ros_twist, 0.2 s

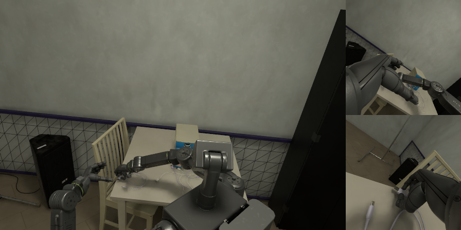R 716 -39 19, 16 9 -98, 91 36 18, 5, tips 15 25 91, 15 48 91, 5 37 54, -9 35 48, -18 35 44. L 426 184 387, -19 -96 -18, -97 21 -8, 81, tips 13 10 103, 18 -89 104, 3 -90 105, -11 -90 102, -24 -88 86. Camera -283 530 1061, 64 -62 -46, -66 -74 8

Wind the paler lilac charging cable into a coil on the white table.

right_twist: {linear: {x: -0.167, y: -0.081, z: -0.015}, angular: {x: -0.44, y: -0.09, z: 0.97}}
right_gripper: {position: 0.000}
right_thumb: {thumb_x: 0.000, thumb_y: 0.000, thumb_z: 0.000}
right_index: {index_x: 0.000, index_y: 0.000, index_z: 0.000}
right_middle: {middle_x: 0.000, middle_y: 0.000, middle_z: 0.000}
right_ring: {ring_x: 0.000, ring_y: 0.000, ring_z: 0.000}
right_little: {little_x: 0.000, little_y: 0.000, little_z: 0.000}
left_twist: {linear: {x: 0.000, y: 0.000, z: 0.000}, angular: {x: 0.00, y: 0.00, z: 0.00}}
left_gripper: {position: 0.081}
left_thumb: {thumb_x: 0.000, thumb_y: 0.000, thumb_z: 0.000}
left_index: {index_x: 0.000, index_y: 0.000, index_z: 0.000}
left_middle: {middle_x: 0.000, middle_y: 0.000, middle_z: 0.000}
left_ring: {ring_x: 0.000, ring_y: 0.000, ring_z: 0.000}
left_little: {little_x: 0.000, little_y: 0.000, little_z: 0.000}
